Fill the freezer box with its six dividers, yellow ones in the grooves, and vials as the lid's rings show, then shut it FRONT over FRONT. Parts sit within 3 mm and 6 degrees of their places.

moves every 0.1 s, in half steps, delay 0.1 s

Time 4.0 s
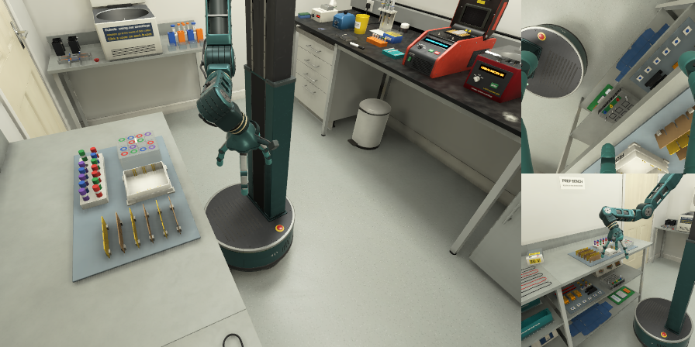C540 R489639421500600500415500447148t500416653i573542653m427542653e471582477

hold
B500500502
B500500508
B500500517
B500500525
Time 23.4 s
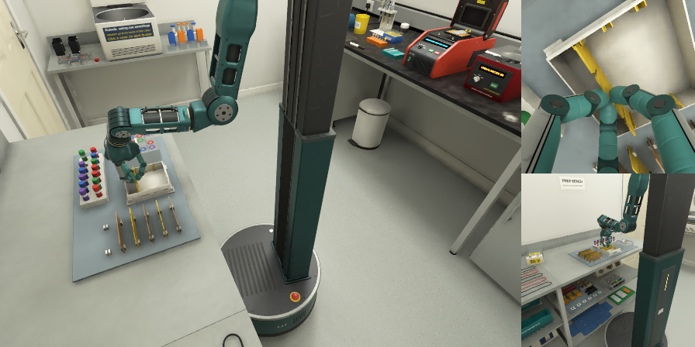C540 R398659437505600502581498442002t500492652i510506653m493504652e472602448

Rt500498499i501501499m498501499
R500496500t500497499i502501499m498501499
R500484500t500494500i504502499m494503500
R501472498t500495501i503502500m494503501
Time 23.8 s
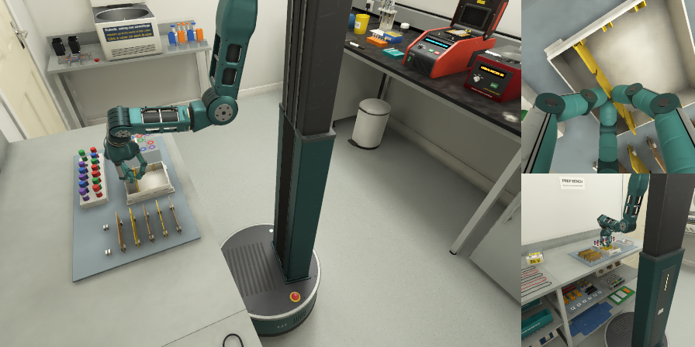C540 R398659437505600502581498442007t500489651i512507652m491505651e472602448

R501472491t500496501
R505478477
R514488446499500502500
R521496415
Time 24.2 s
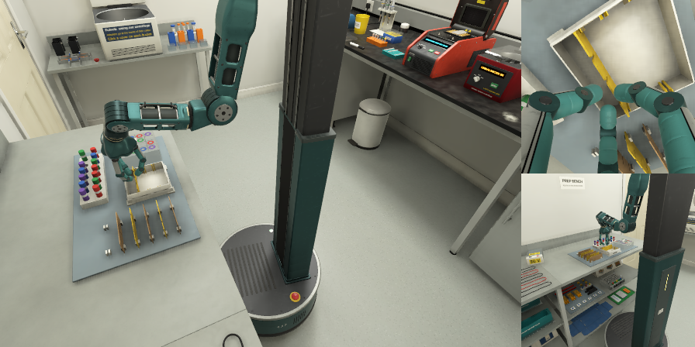C540 R399653433504600502581498442016t500484652i514508652m486508652e471602448

R528500393498500503500
R531500383
R532500382498500503500
R529500387
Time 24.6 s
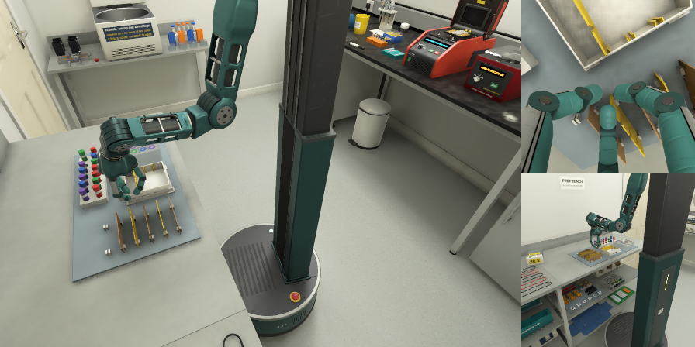C540 R406653406501600501581500442016t500484652i514508652m486508652e470600438

R524500407497500501500
R519504430497500501500
R512518461
R504532486
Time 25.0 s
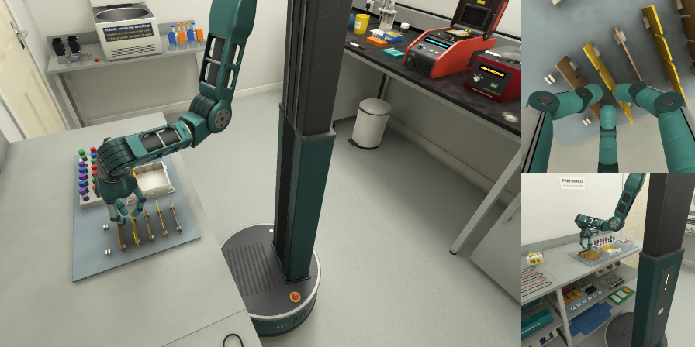C540 R410654391500600501581501442016t500484652i514508652m486508652e468598431

R500532500
R499522502
R499510502
R500504500
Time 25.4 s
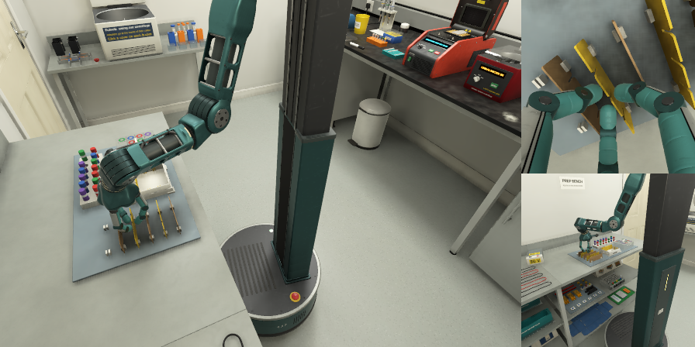C540 R410660390500600500581500442016t500484652i514508652m486508652e468597430

hold
hold
Rt500502500i498499500m502499500
R500502500t500504500i496498500m504498500
Ri496497500
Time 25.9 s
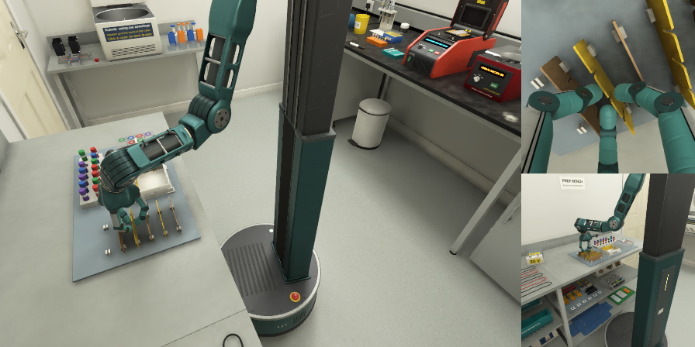C540 R410660390500600500581500442016t500484652i514508652m486508652e468597430

R498500499t500504500i496497500m504498500
Rt500504500i495497500m504498500
Rt500504500i495497500m504498500
Rt500499500i500500499m505497500
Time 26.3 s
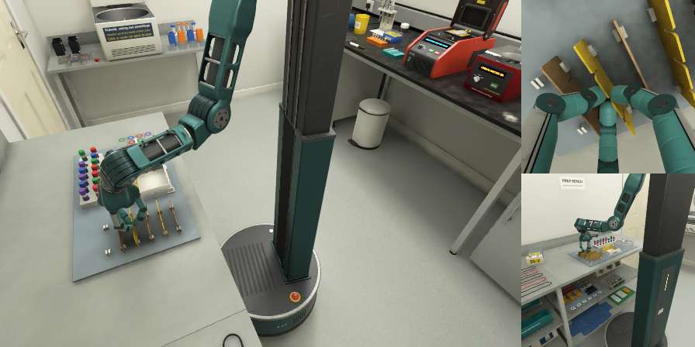C540 R410660390500600500581500442006t500489652i510506653m490506653e467597430

Rm505497500
Rt500504498i493496496m505497497
R500498500t500510496i486492493m510494493
R500488500t500513494i480489489m515491489
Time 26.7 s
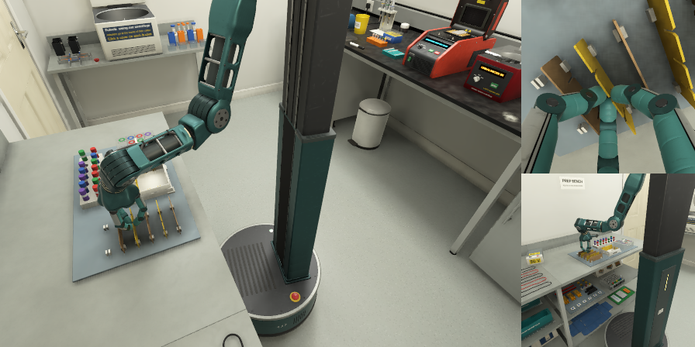C540 R410660390500600500581500442004t500489652i510506653m493504653e467597430

R502472501t500512494i481489488m515491489
R502448501
R499432502
R499446506
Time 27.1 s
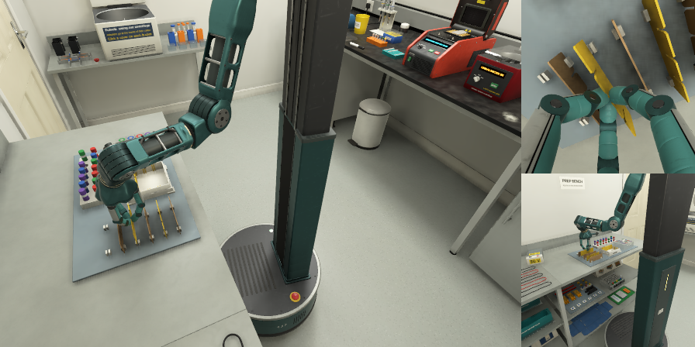C540 R410654390500600500581500442000t500493651i508505653m494504652e468597430

R499468518
R494486548498500499500
R492496579497500498500
R490500601498500496500
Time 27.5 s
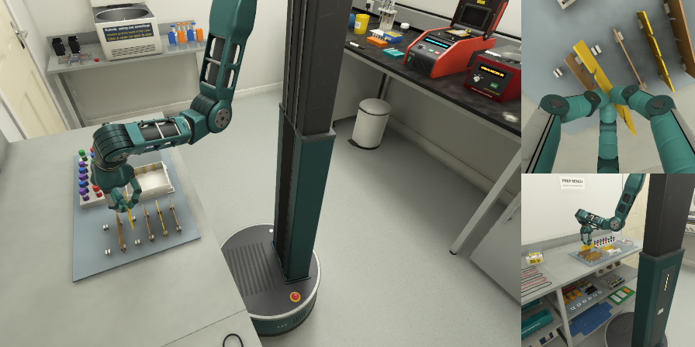C540 R410646395500600499581500442000t500493651i508505653m494504652e469598433

R488500612498500496500
R489500615498500496500
R488500612498500496500
R489502606498500496500
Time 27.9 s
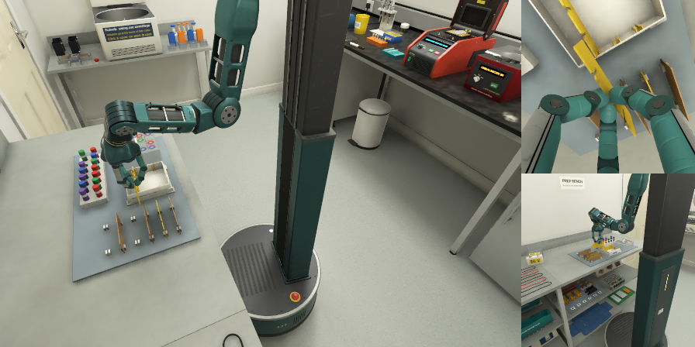C540 R407646419503600497581495442000t500493651i508505653m494504652e474602445

R491502595
R493506569500500500500
R496512537500500500500
R498516515
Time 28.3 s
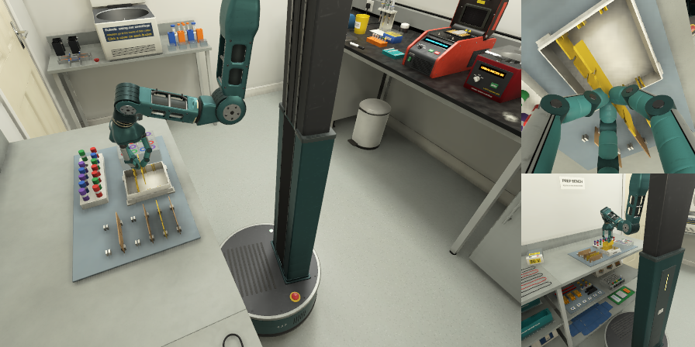C540 R406646439505600495581493442000t500493651i508505653m494504652e478603451

R499518502
hold
R501504498
hold
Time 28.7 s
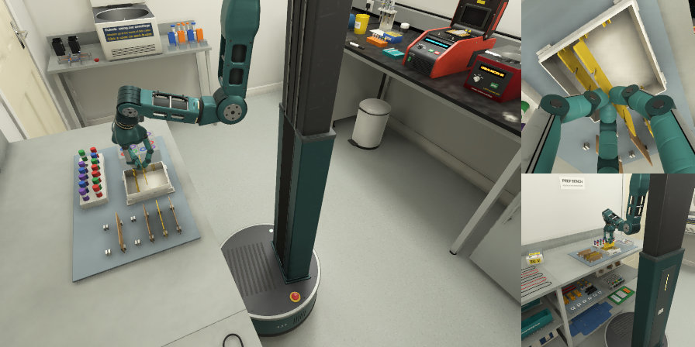C540 R405649441505600495581493442000t500493651i508505653m494504652e479603452

hold
R500504500503502499500
R500508500
R498510499503500499500
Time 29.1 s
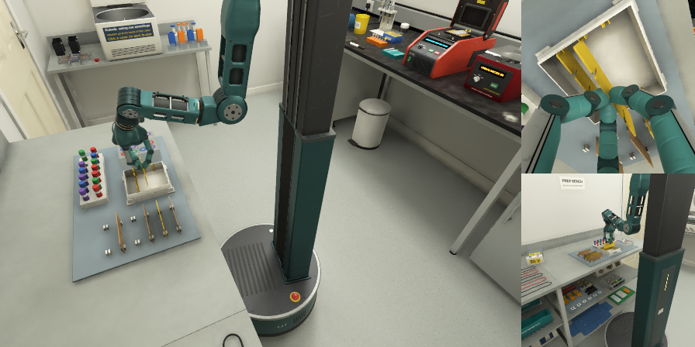C540 R405650441506600496581493441000t500493651i508505653m494504652e479603452

R500512500
R499510502
R501506503
R499508502502500501500
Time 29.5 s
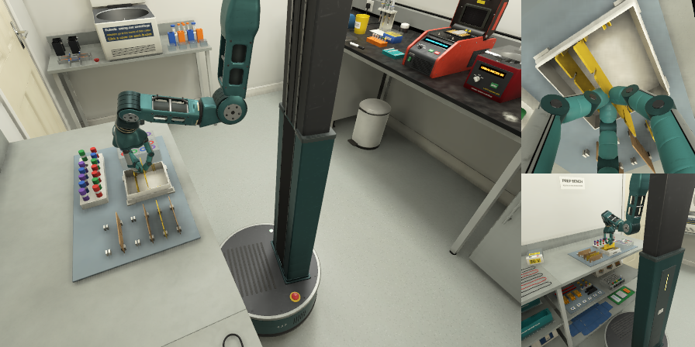C540 R405652441506600497581494441000t500493651i508505653m494504652e478603452

R500512500503500502500
R502516497505500503500
R503520495507500504500
R502522497508500502500
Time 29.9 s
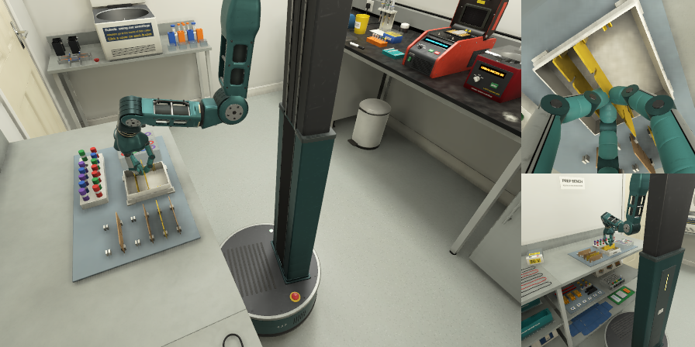C540 R405655440504600500581497441000t500493651i508505653m494504652e479603452

R501520498506500501500
R499516497
R499512497
hold
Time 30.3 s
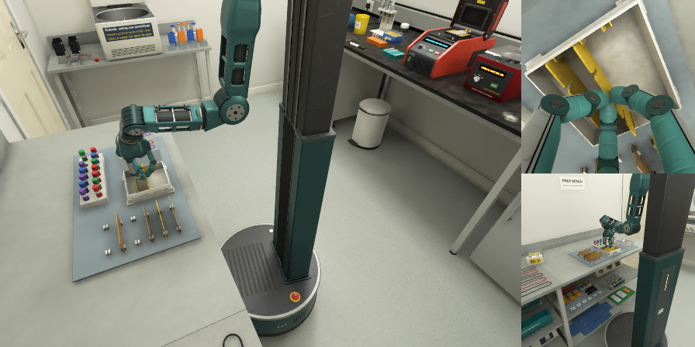C540 R406659440503600504581500441000t500493651i508505653m494504652e480603451

hold
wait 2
R500498500t500506496i487493492m509495493
Rt500498500i498499497m500500498
Rt500492501i505503499m493504500
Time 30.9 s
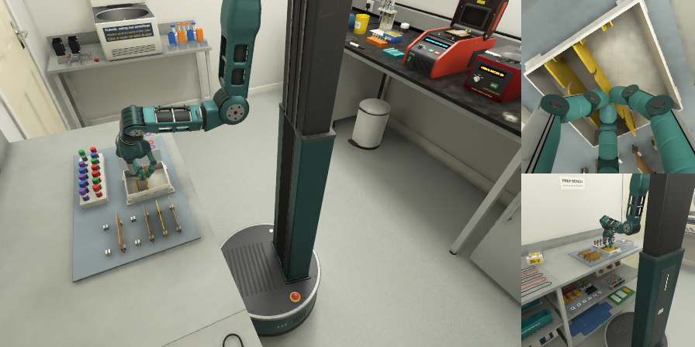C540 R405660440503600503581500441000t500492651i509505653m493504652e480603451

Rt500491502i506503500m492505501
R500498500t500492501i505503500m492505501
R500486500t500497501m496502501
R500472500i501500500m499500500
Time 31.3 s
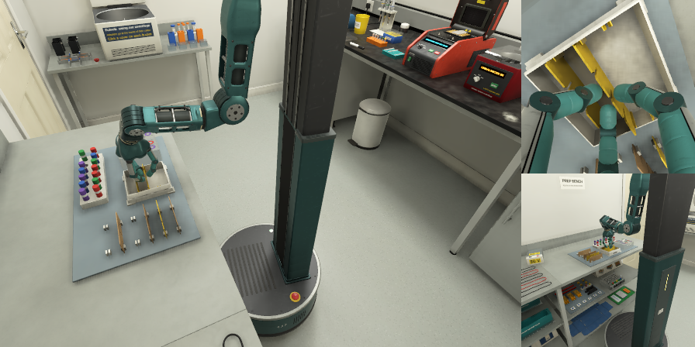C540 R406659440503600503581499441017t500483653i514508652m486508652e480603451

R504470493t500501500
R510476480
R526488453499500502500
R541496422
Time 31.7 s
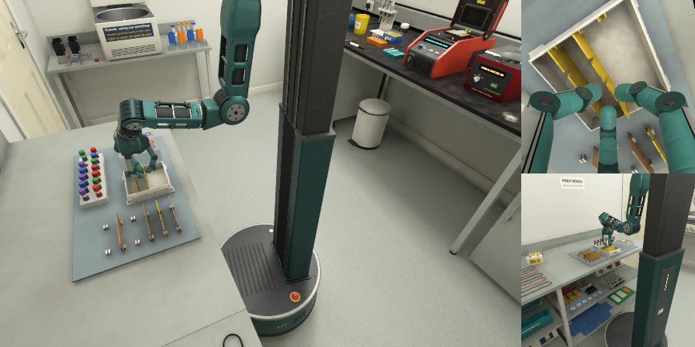C540 R407653437503600503581500441017t500483653i515508652m485508652e480603451

R552500403497500501500
R554500395496500502500
R555500393
R553500397497500501500
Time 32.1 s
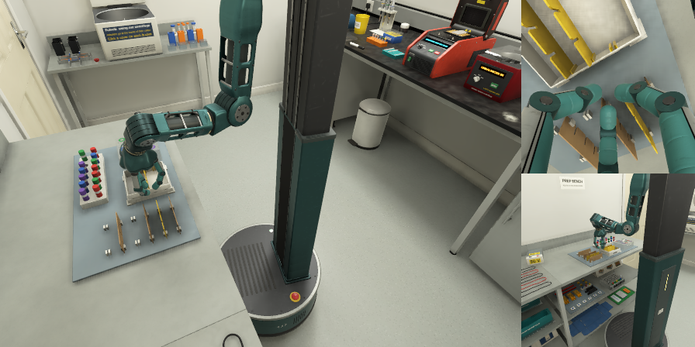C540 R420653413500600502581501441017t500484653i515508652m485508652e481603447

R546502413
R534506436496500500500
R519520465
R507532488
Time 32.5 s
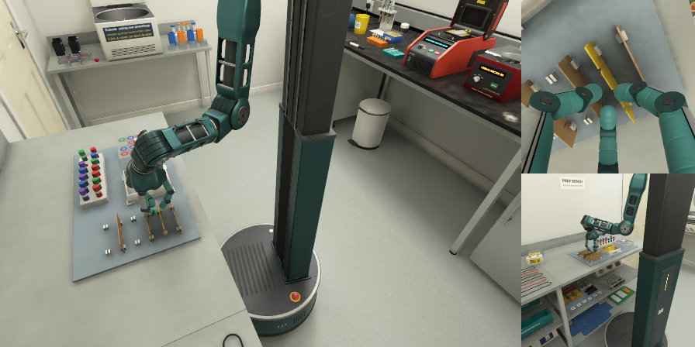C540 R427654399499600500581501441017t500484653i515508652m485508652e480603442

R501530498
R499522502
R499512502
R500504500
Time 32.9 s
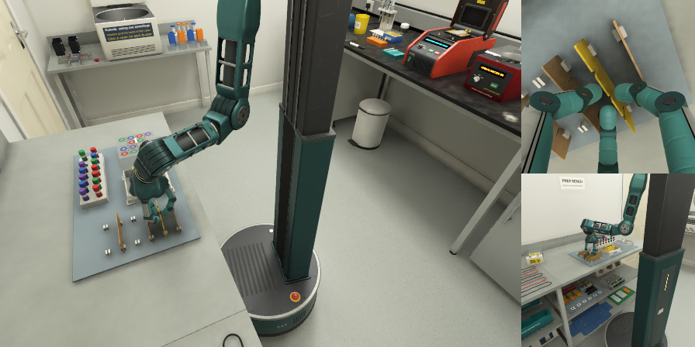C540 R428660398500600500581500441017t500484653i515508652m485508652e480602442

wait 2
R500500500t500503500i498499500m502499500
R500502500t500506500i496498500m504498500
Rm504498500
Rt500506500i496498500m504498500
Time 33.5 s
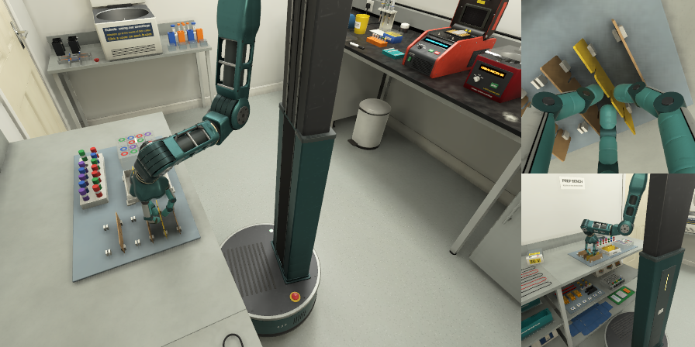C540 R428660398500600500581500441013t500486653i513508652m487508652e480602442

Rt500506500i496498500m504498500
Rt500506500i496498500m504498500
Rt500500499i500500499m504497500
Ri500500499m505497500
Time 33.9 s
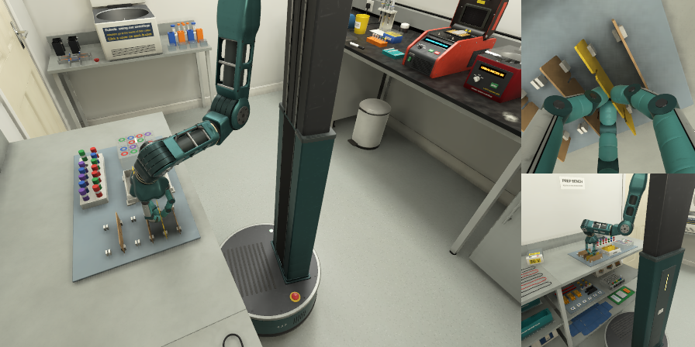C540 R428660398500600500581500441004t500492654i510506653m491505653e480602442

Rt500506498i495497498m504498498
R500498500t500512495i488493494m509495493
R500484500t500516493i483490490m514492489
R500466500t500515492i482490489m516491489
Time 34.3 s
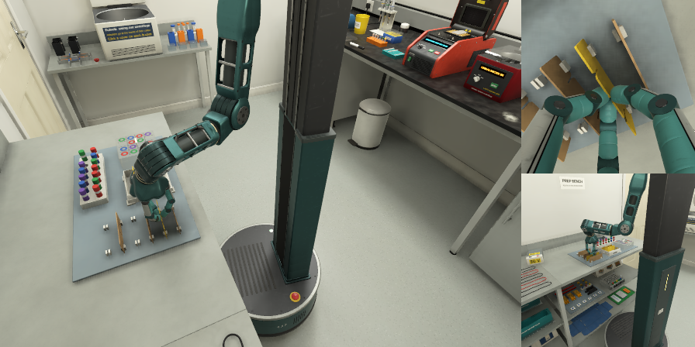C540 R428660398500600500581500441001t500493653i510506653m493504653e480602442

R500442500
R498430503
R496448514
R490476532
